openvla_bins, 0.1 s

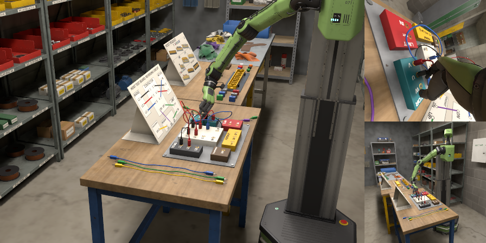R 99 -40 2157, -49 83 26, 19 39 -90, 20, tips 15 28 124, 13 81 126, 7 44 75, -10 41 66. Base. Camera 1676, 1 -92 -40

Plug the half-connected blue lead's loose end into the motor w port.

129 128 128 128 126 128 54 128 128 128 128 126 128 128 128 128 128 128 128 128 128 128
